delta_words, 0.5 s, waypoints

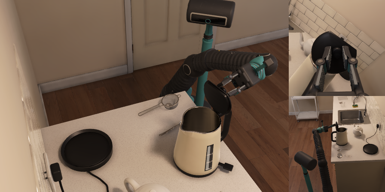R 243 637 779, -73 -10 -68, -50 -61 62, 24. Camera 1824, -1 65 76, 100 1 0

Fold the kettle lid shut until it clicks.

R left 21 near 14 tipaway 4 ccw 6 tipright 9 close 5
